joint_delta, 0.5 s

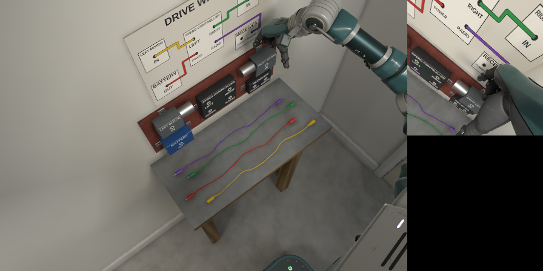R joints 71 61 -47 90 -107 79 -163, 611 -327 386, 0 7 -100, 99 11 1, 72, tips 15 -12 123, 16 105 124, 6 44 75, -10 40 66, -21 39 59. Torso joints 867. Base. Camera 180 146 1112, 42 -19 -89, -60 -79 -12

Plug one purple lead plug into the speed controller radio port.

R454477466541609326721499t500500500i500500500m500500500r500500500l499500501 B500500500
